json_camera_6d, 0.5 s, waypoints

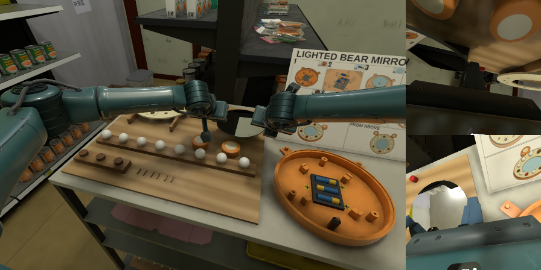R 205 -27 619, 16 13 98, 94 28 -19, 0. L 39 -56 659, 26 16 95, -95 -13 28, 0. Base. Head 17 39. Camera 448, 0 -78 -63
{"right": {"position": [0.205, -0.027, 0.619], "rotation": [0.294, -0.953, 0.074, 0.942, 0.276, -0.193], "gripper": 0.000}, "left": {"position": [0.039, -0.056, 0.659], "rotation": [-0.165, 0.979, -0.117, -0.950, -0.126, 0.285], "gripper": 0.000}, "base": [0.000, 0.000, 0.000], "head": [0.301, 0.682]}

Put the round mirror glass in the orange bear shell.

{"right": {"position": [0.201, -0.028, 0.618], "rotation": [0.293, -0.953, 0.074, 0.944, 0.276, -0.183], "gripper": 0.000}, "left": {"position": [0.043, -0.057, 0.657], "rotation": [-0.165, 0.980, -0.114, -0.947, -0.125, 0.297], "gripper": 0.003}, "base": [0.000, -0.014, 0.000], "head": [0.299, 0.682]}
